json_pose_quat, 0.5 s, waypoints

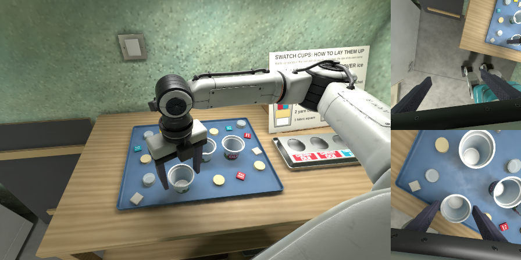R 402 -132 64, 0 0 -100, 5 -100 0, 87. L 342 278 426, 0 0 -100, 0 -100 0, 128. Base. Head -28 43. Camera 143 -39 494, 65 -34 -68, -47 -88 0
{"right": {"position": [0.402, -0.132, 0.064], "rotation": [0.000, -1.000, -0.025, -0.001], "gripper": 0.087}, "left": {"position": [0.342, 0.278, 0.426], "rotation": [0.000, 1.000, 0.001, 0.001], "gripper": 0.128}, "base": [0.000, 0.000, 0.000], "head": [-0.489, 0.751]}

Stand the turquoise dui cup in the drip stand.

{"right": {"gripper": 0.079}, "head": [-0.488, 0.751]}
